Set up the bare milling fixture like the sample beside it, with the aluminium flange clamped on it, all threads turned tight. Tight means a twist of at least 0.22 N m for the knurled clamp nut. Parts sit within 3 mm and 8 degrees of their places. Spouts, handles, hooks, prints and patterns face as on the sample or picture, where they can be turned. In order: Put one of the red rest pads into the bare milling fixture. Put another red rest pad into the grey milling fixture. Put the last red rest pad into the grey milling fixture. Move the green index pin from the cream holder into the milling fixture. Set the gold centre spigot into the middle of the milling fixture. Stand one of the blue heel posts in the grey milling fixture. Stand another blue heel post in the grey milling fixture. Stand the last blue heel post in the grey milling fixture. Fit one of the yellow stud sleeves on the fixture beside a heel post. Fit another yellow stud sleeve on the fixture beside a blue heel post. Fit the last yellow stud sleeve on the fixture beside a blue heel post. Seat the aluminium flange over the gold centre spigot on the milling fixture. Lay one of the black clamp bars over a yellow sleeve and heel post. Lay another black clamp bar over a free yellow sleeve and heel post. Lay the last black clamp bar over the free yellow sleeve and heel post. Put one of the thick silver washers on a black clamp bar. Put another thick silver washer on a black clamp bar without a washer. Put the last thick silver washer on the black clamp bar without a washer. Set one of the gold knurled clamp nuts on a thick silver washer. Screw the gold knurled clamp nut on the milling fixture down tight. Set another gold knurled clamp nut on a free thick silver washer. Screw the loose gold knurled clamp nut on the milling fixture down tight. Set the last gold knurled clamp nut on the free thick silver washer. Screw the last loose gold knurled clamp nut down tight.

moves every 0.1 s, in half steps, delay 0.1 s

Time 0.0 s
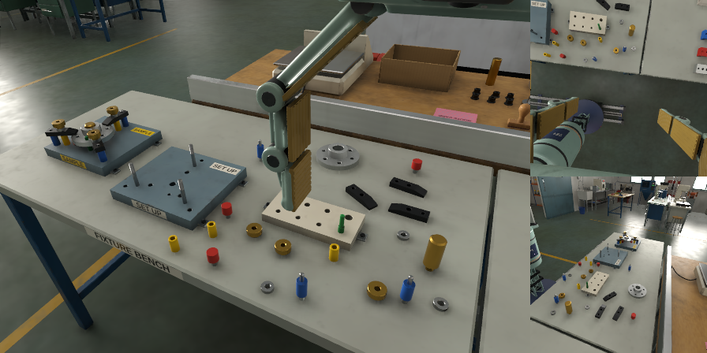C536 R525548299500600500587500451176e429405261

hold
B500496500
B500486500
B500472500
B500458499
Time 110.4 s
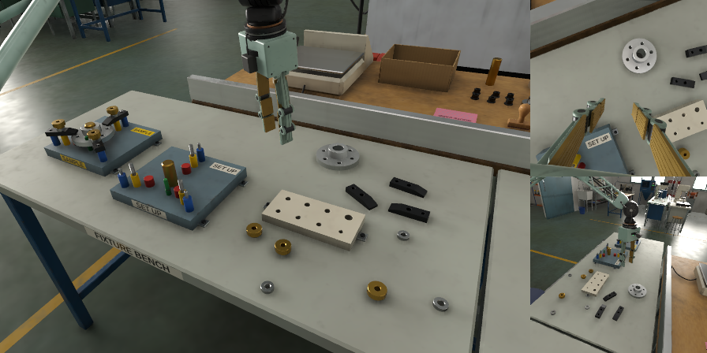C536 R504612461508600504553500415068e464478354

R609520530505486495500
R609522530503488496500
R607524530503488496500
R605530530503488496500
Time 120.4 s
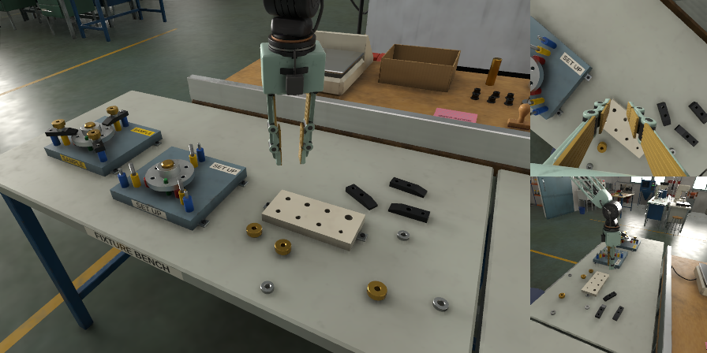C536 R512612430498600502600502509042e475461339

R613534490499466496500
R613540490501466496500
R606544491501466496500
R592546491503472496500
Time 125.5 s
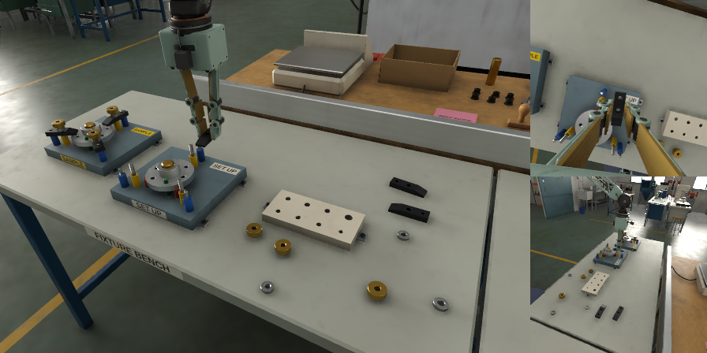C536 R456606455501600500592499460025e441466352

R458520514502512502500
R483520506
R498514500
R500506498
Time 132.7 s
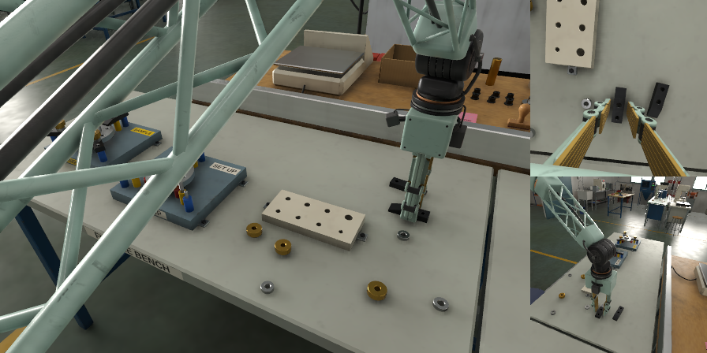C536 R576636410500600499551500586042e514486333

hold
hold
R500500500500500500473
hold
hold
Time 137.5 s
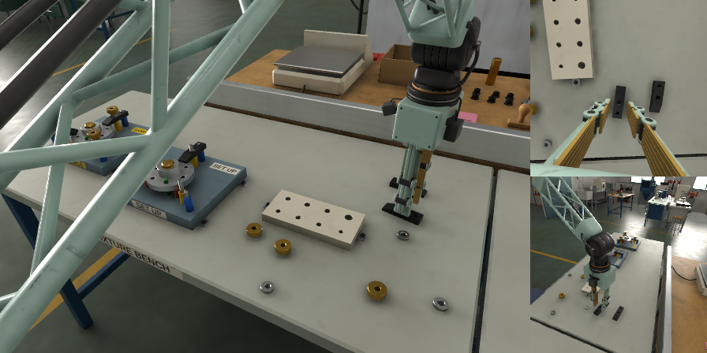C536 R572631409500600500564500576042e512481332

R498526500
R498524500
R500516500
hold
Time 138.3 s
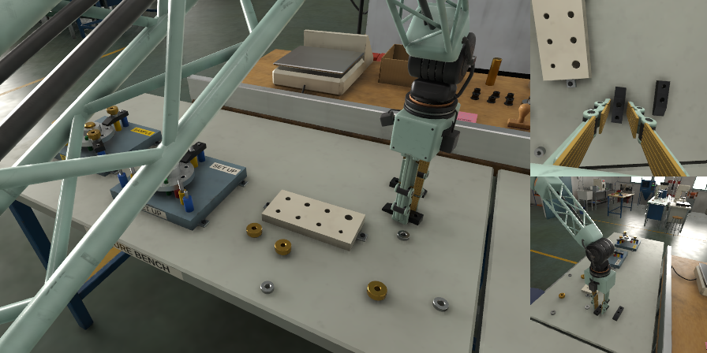C536 R572637409500600500565500576042e513484333

hold
hold
hold
hold
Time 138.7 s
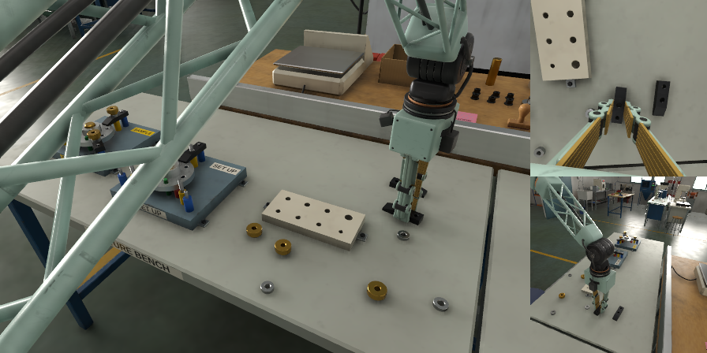C536 R572637409501600500565500576025e512484333

hold
R496484499
R486470500502502502500
R457452502502504502500
R426448505500506500500
R400448506498508500500
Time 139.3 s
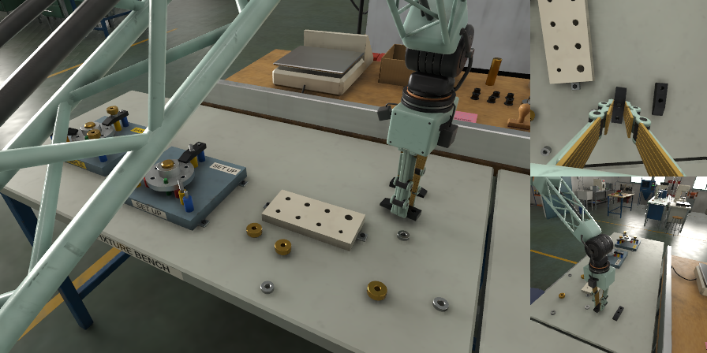C536 R569632409500600501566499575025e510479332

R390454506498508500500
R386462507497508504500
R384464507497508504500
R384466507497508504500
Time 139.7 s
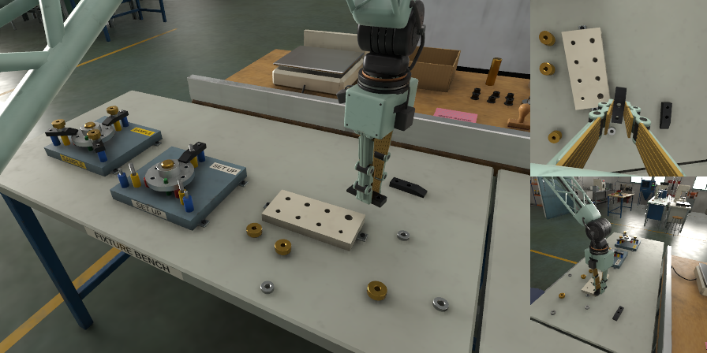C536 R547623410502600502570498571025e496465331

R384468507497508504500
R384470507497508504500
R384472507497508504500
R384472507499508504500
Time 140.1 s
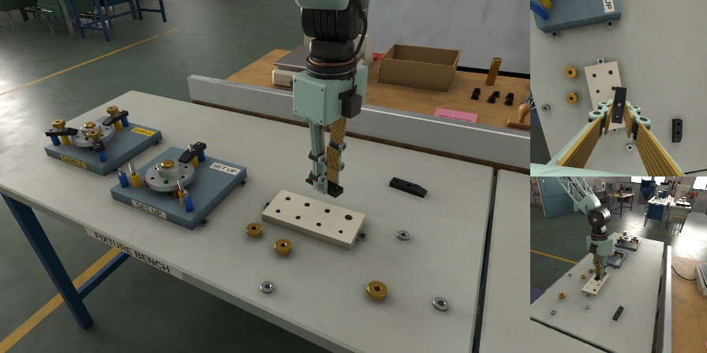C536 R524617412501600501574499567025e481456331

R382474507499508504500
R382476507497508504500
R382478507497508504500
R382480507498508502500
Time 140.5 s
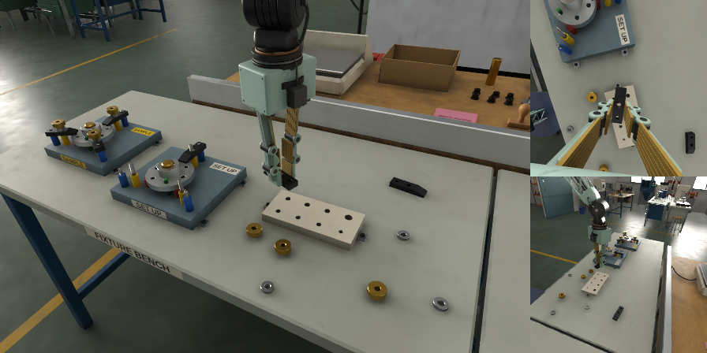C536 R500611413501600501578499562025e467448330

R384480507500508502500
R382482507499510504500
R381484509499508504500
R382488507499508504500
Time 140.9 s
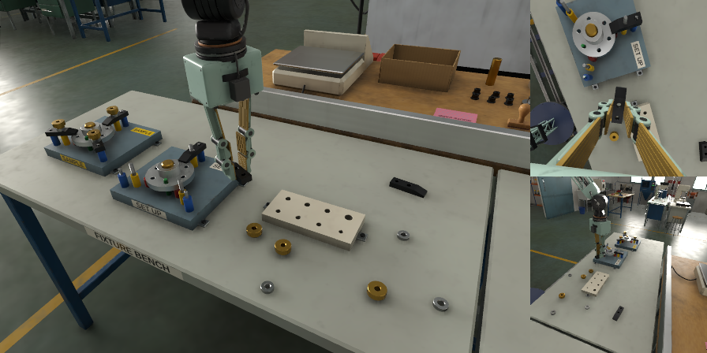C536 R476607415501600501582499557025e453443330

R384494507500508502500
R398500507500508502500
R418510506499506504500
R451518503
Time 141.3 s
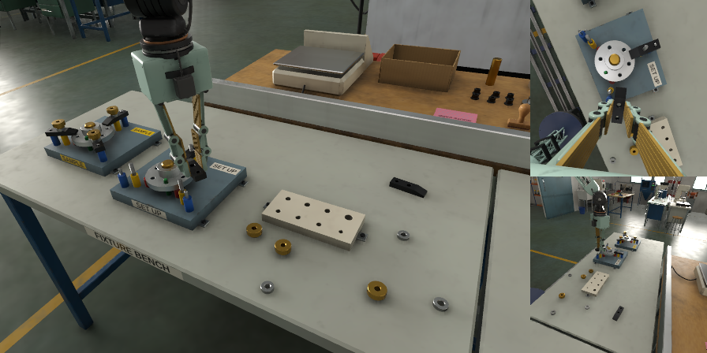C536 R453606417502600500585498552025e439441330

R480522501
R498516500
R502508500
hold
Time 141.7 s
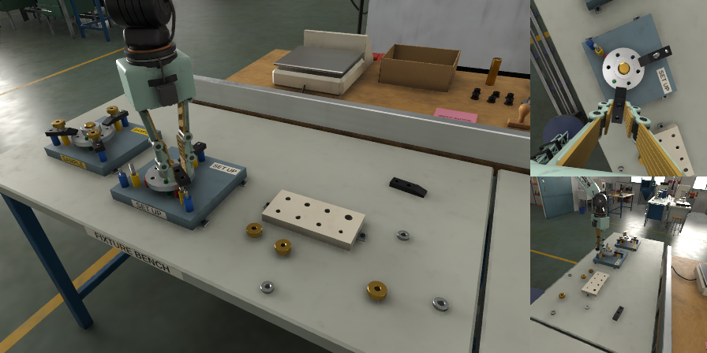C536 R446610417500600500586500551025e437443333

R500500500
hold
hold
R500504500
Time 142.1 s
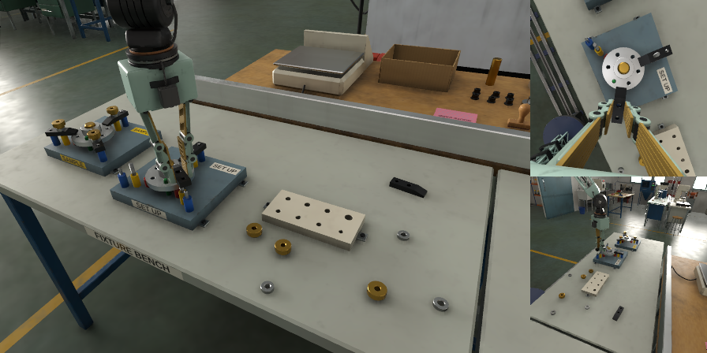C536 R446610417500600500586500551025e437443333

R500510500
R500518500
R500520500
R500520500
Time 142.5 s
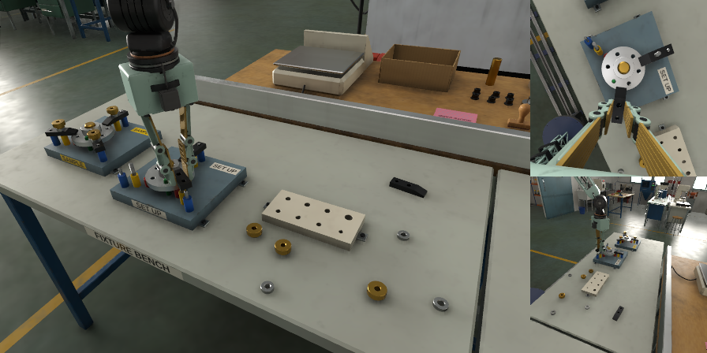C536 R446613417500600500586500551025e437444334

R500520500
R500522500
R500526500
R500522500
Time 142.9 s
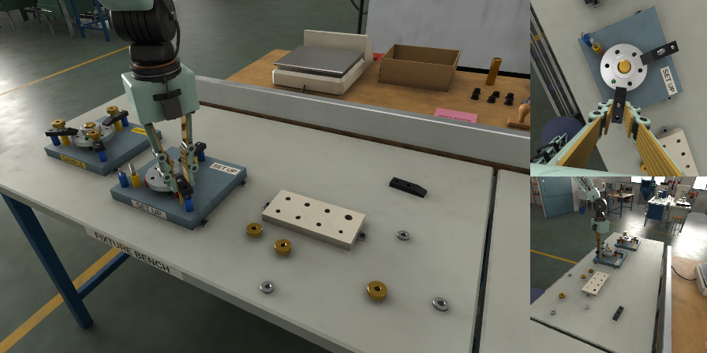C536 R446617417500600500586500551025e437447336

R500516500
hold
hold
R500502500500502500500
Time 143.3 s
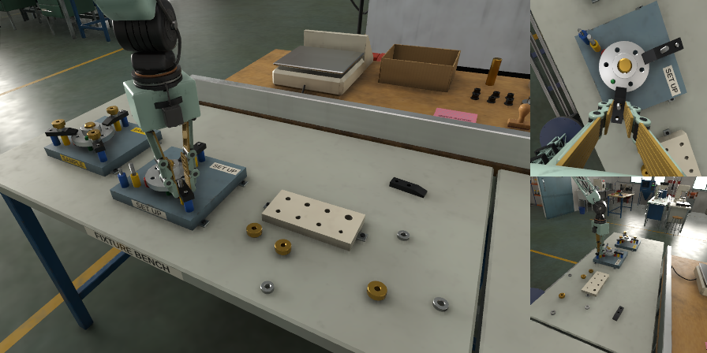C536 R446620417500600500586500551025e437448338

R500500500500502500510
R500500500500500500509
hold
hold
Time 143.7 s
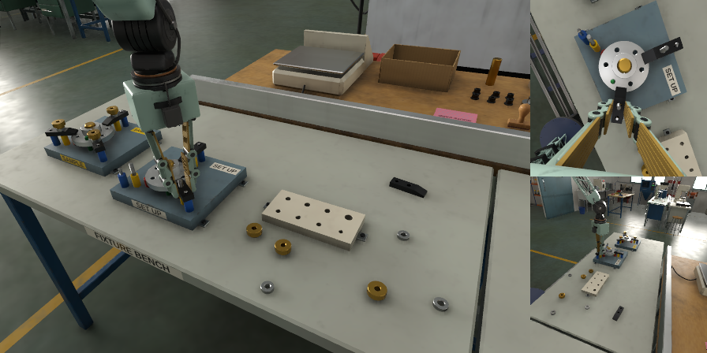C536 R446620417500600500586500551033e437448338

R500496500
R500484500
R500466500
R502448500
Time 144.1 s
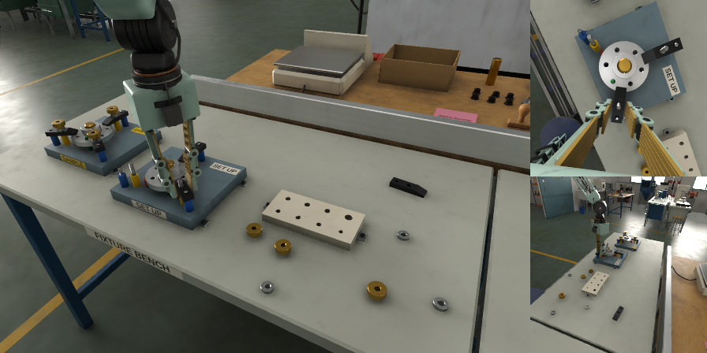C536 R446619417500600500586500551035e437448337

R512442502
R542454506500496500500
R575472509500494500500
R601492513498492500500
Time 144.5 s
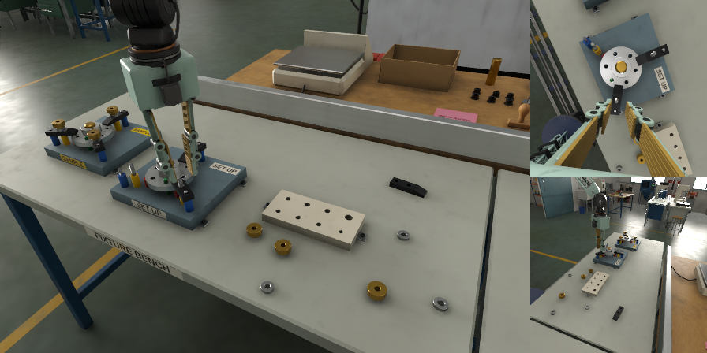C536 R449608417500600501586499552035e438443332

R613498515498492500500
R617504515500490500500
R617504513500490500500
R617508515502490498500
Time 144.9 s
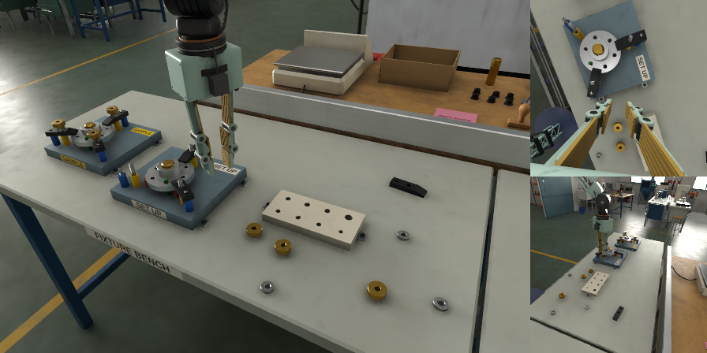C536 R471607420499600500582501557035e451446333

R615510515503492496507
R617512515501492496500
R615512515501490496500
R617516517501490496500
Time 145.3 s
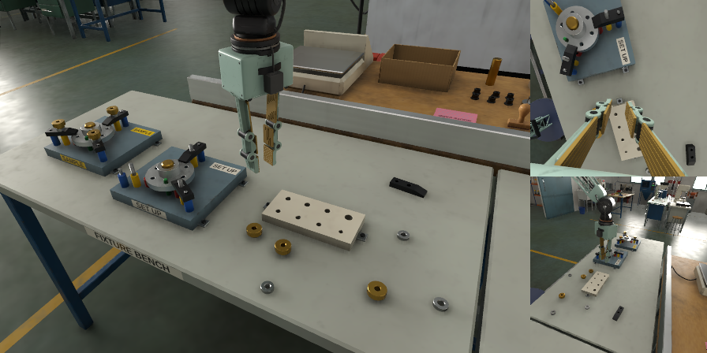C536 R495609423499600500578501562035e465452335

R615514513503490496500
R615516515503492496500
R613520515502492498500
R615520517503490496500
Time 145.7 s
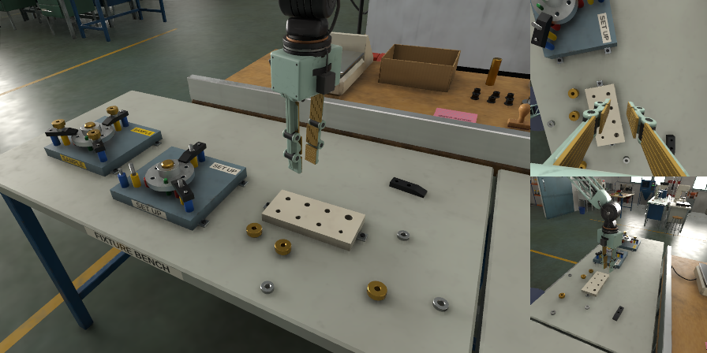C536 R519612425499600499574501568042e478461337

R615522515503490496500
R613520515503492496500
R615522517503492496500
R615526517501490496500
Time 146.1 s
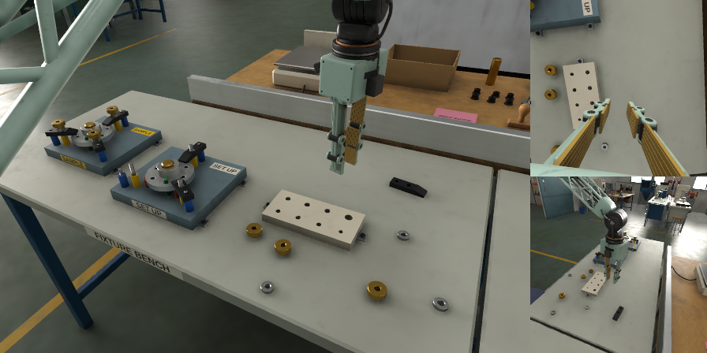C536 R542616428499600500569501572042e492473339

R613528517503490496500
R611532516503492496500
R607534514503492496500
R591540513503492496500
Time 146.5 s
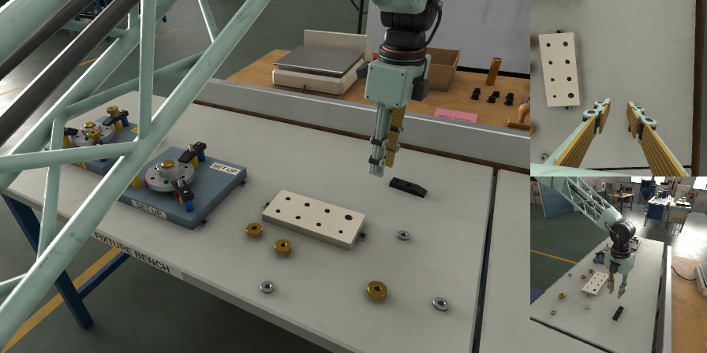C536 R565621431499600499564502577042e506490342

R569540510503494496500
R539534508
R517528507
R504516503
